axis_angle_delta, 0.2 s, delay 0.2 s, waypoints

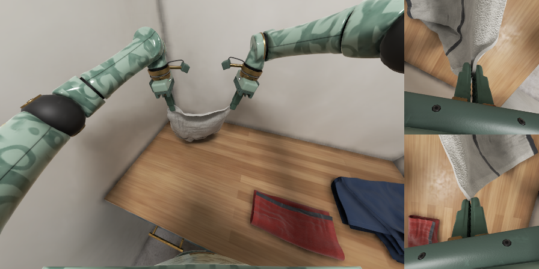R 587 -124 1125, 0 26 -97, 100 0 0, 2. L 581 118 1123, -1 -15 -99, -100 0 1, 5. Base. Head 0 46. Camera 129 0 1431, 70 0 -72, 0 -100 0

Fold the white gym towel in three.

right position: 0.1 0.0 4.0; rotation: -0.42 0.78 -0.46 0.1; gripper: 0.0
left position: 0.1 0.0 3.9; rotation: 0.27 -0.26 -0.93 0.1; gripper: 0.3
base: 0.0 0.0 0.0
